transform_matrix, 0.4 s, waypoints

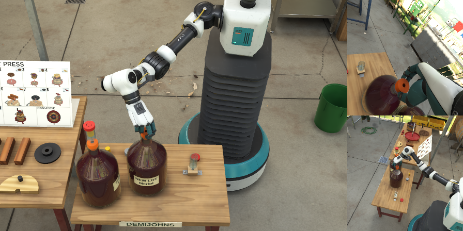R 649 -328 332, 0 0 -100, 70 71 0, 32, tips 15 23 124, 25 70 125, 6 70 125, -10 43 56, -22 42 51. Base. Camera 1652 -68 1483, -69 -11 -72, -17 98 2
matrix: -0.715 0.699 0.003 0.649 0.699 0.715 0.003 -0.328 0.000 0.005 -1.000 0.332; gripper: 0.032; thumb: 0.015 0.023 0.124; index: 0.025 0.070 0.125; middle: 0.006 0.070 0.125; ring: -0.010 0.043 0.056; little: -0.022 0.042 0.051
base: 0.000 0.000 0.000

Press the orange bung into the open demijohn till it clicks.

matrix: -0.715 0.700 -0.005 0.648 0.700 0.715 0.002 -0.329 0.005 -0.002 -1.000 0.334; gripper: 0.017; thumb: 0.020 0.065 0.105; index: 0.021 0.049 0.118; middle: 0.006 0.049 0.116; ring: -0.011 0.042 0.056; little: -0.021 0.041 0.052
